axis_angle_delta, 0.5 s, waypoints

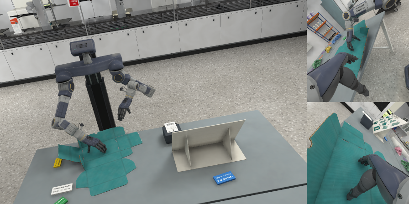R 568 -60 813, 4 3 -100, 27 96 4, 96, tips 14 -16 122, 21 106 124, 5 105 123, -12 107 121, -28 104 102. L 362 181 912, 7 -9 -99, -63 77 -11, 96, tips 15 12 123, 21 -106 124, 4 -106 125, -13 -107 122, -28 -104 102. Base. Camera 2021 159 1932, -86 13 -50, 23 96 -14

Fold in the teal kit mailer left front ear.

right position: -0.3 -0.4 -2.9; rotation: -0.57 0.82 0.08 2.5; gripper: 9.1; thumb: 0.3 0.9 0.3; index: 0.0 0.0 0.0; middle: -0.2 0.3 0.4; ring: 0.0 -0.1 0.1; little: 0.0 -0.1 0.0
left position: 0.6 0.0 -0.2; rotation: 0.13 0.93 -0.36 0.2; thumb: 0.0 0.0 0.0; middle: 0.0 0.0 0.0
base: 0.0 0.0 0.0
